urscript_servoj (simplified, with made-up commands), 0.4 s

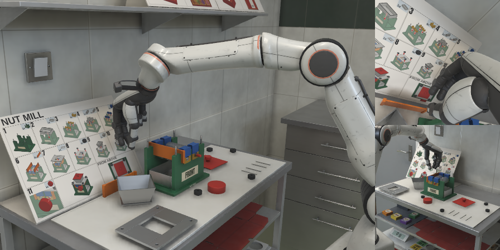R joints -26 24 75 -43 59 28, 734 264 163, 4 -2 -100, 99 -11 4, 15, tips 21 48 177, 34 85 178, 9 85 178, -14 57 94, -30 56 84. Torso joints 408. Base. Camera -190 907 530, 69 -67 -27, -69 -72 2
servoj([-0.4605, 0.4170, 1.3102, -0.7531, 1.0256, 0.4963])
rq_move(226)
set_thumb([0.021, 0.048, 0.177])
set_index([0.034, 0.085, 0.178])
set_middle([0.009, 0.085, 0.178])
set_ring([-0.014, 0.057, 0.094])
set_little([-0.030, 0.056, 0.084])
set_torso([0.408])
set_base([0.000, 0.000, 0.0000])

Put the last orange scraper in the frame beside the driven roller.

servoj([-0.3971, 0.4512, 1.4457, -0.4235, 0.6764, 0.2166])
set_little([-0.030, 0.056, 0.083])
set_base([0.000, 0.000, -0.0001])
